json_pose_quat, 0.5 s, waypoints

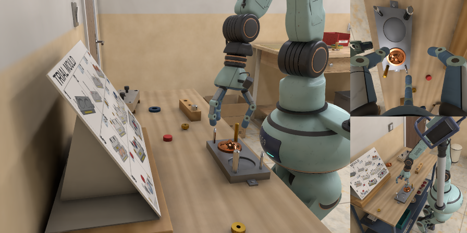R 283 147 125, 16 16 -97, 89 -45 7, 91, tips 0 -53 146, 46 27 146, -46 26 146. Base. Camera 562 871 428, -17 -92 -36, -98 18 0
{"arm": {"position": [0.283, 0.147, 0.125], "rotation": [0.024, -0.844, -0.524, -0.110], "gripper": 0.091, "thumb": [0.000, -0.053, 0.146], "index": [0.046, 0.027, 0.146], "middle": [-0.046, 0.026, 0.146]}, "base": [0.000, 0.000, 0.000]}

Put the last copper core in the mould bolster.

{"arm": {"position": [0.414, 0.015, 0.115], "rotation": [-0.090, -0.792, -0.588, -0.137], "gripper": 0.090, "middle": [-0.046, 0.026, 0.147]}}
